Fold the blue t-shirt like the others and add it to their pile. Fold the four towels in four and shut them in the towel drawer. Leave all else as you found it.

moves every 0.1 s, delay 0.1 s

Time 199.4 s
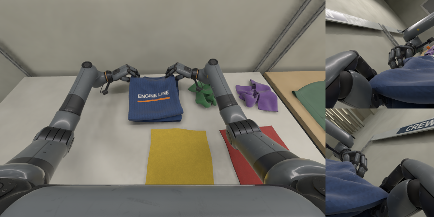C556 R508619389426564521438423517004t516532624i524553626m506552626r487547621e569599291 L464619385572564527440577477000t515462624i524449625m506450625r487453621e412597283 E500555

R505497500 L495496500
R505496500 L495497500
R505496500 L496497500500501499500
R505496500 L496497500
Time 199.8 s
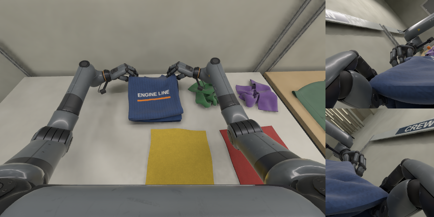C556 R510618389426564521438423517004t516532624i524553626m506552626r487547621e570598291 L462618385572564526440577478000t515462624i524449625m506450625r487453621e411596283 E500555

R505496500 L496497500
R506497500 L495496500
R506497499 L495496500
R504497499 L496497500
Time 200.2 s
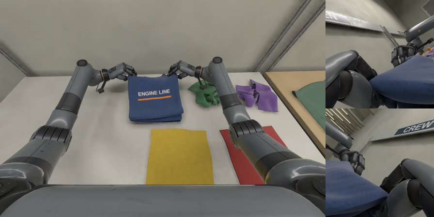C556 R512616389426564521438423517004t516532624i524553626m506552626r487547621e572598291 L460616385572564526440577478000t515462624i524449625m506450625r487453621e411596283 E500555

hold
hold
R500500500 L500500500
hold
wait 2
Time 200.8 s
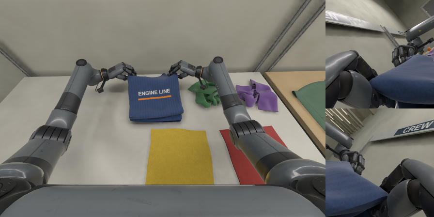C556 R512616389426564521438423517004t516532624i524553626m506552626r487547621e572598291 L460616385572564526440577478000t515462624i524449625m506450625r487453621e411596283 E500555

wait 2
R501502500 L499502499
R501505500 L500505498
R500508499 L500508498500500501500
R500510498 L500510498
R500512498 L500511498
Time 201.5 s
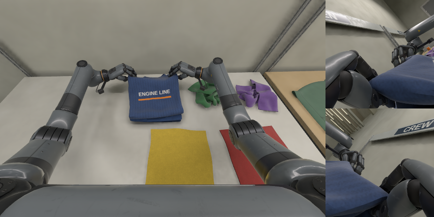C556 R512619389426564521438423517004t516532624i524553626m506552626r487547621e571599290 L460619385572564526440577478000t515462624i524449625m506450625r487453621e411596283 E500555

R500511498500499500500 L500511498
R500509498 L499509498
R500506499 L499506499
R500503499 L500503499
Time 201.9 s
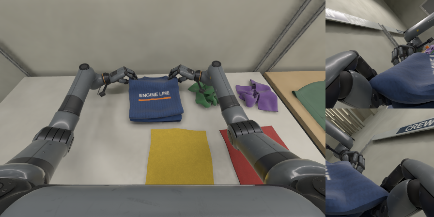C556 R512623388426564521438423517004t516532624i524553626m506552626r487547621e570599291 L460623384572564526440577478000t515462624i524449625m506450625r487453621e412597283 E500555

hold
hold
hold
Re504498501
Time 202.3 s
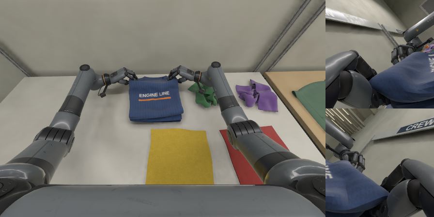C556 R512623388426564521438423517004t516532624i524553626m506552626r487547621e570599291 L460624384572564526440577478000t515462624i524449625m506450625r487453621e412597283 E500555

Re510495502
Re514492503
Re514491504
R500499500t507543479i498473487m500486492r500497498e511492503 Lt507460478i498524487m500511493r500498501
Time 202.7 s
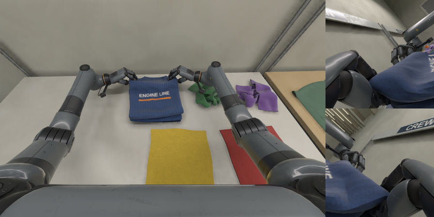C556 R512624388426564521438423517004t516532624i524553626m506552626r487547621e575596292 L460624384572564526440577478000t515462624i524449625m506450625r487453621e412597283 E500555

Rt504524491i499491496m500501497r499509501e504497502 L500499500t504480491i500506496m500497498r499486502
R499498500t501494499i502516500m500518499r498527503 L501497501t502512500i502481501m500478501r498476502
R498497500t501477500i503530500m500531500r497531501 L501497501t501530500i503469500m500473500r497469500
R498497500t501472500i503528498m500526499 L502497500t501535500i502474499m500472499
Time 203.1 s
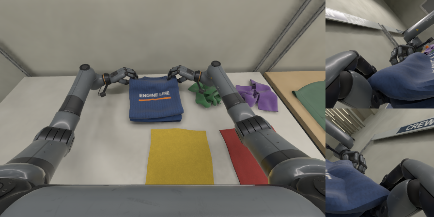C556 R512623388426564521438423517024t517527624i525567626m506569626r485570623e576595292 L460623384572564526440577478021t517470624i525433626m506432625r485430623e413597283 E500555

R498497500499500500500t500479500i502519498r499510498 L502497500t500522500i502482499m500484499
R498498501t500494499i501505498m500504498r499507499 L502498501t500507499i501494499r499494499
R498498501m500501500 L502497501m500499500r500497499
R498497500i500499500m500499500 L502497501t500499500
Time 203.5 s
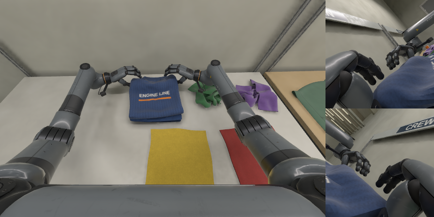C556 R511622389426564520438424518059t517509623i527584624m506584624r484583621e576595292 L461622384572564526440577478058t517491623i527417625m506416624r484417621e413597283 E500555

R498497500t500501500 L502498501500499500500
R501498500 L499498500
R506499500 L493499499
R514500499 L486499499
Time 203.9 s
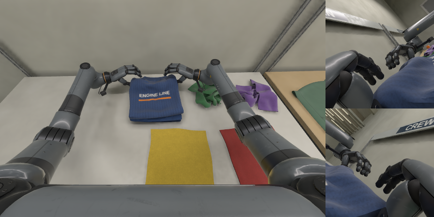C556 R512621389426564520438424518057t517510623i527584624m506583624r484584621e576595292 L460621385572564527440577477058t517491623i527417624m506416624r484416621e412597283 E500555

R521500498 L479500498
R525499497 L474499496
R527499497 L472499495
R527499496 L473499495
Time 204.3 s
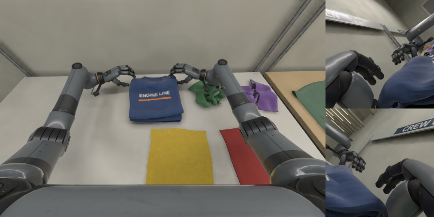C556 R522621388426564520438423518057t517510623i527584624m506583624r484584621e580595291 L450621383572564527440577477058t517491623i527417624m506416624r484416621e409595282 E500555

R524499495 L477500494
R519499494500502500500 L483500493500499500500
R515498494500505499500 L490500492500496501500e488504484
R511496492499508499500 L496498490499492501500
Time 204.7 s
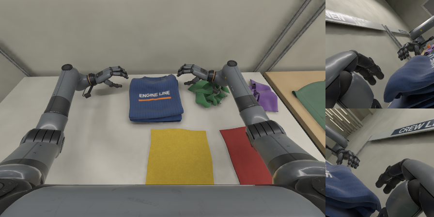C556 R531621385427565523438424520057t517510623i527584624m506583624r484584621e586596286 L442621380570565529440576476058t517491623i527417624m506416624r484416621e405595278 E500555

R508494490499511499500 L499497488499489501500
R506493489499514499500e523511467 L500494487499487501500
R506491488499515498500 L500492486499486501500
R505490486499514498500 L500492484499485501500
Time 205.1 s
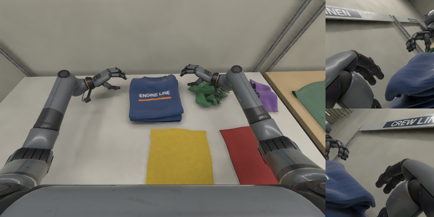C556 R534618381435567535441426534057t517510623i527584624m506583624r484584621e596600272 L441619375562567540444574463058t517491623i527417624m506416624r484416621e399601262 E500555

R504489485500514499500 L501491484500486502500
R504490484500515499500 L501491483500486502500
R503491484499515498500 L501492483499486501500
R501493484499514498500 L501493483499486501500
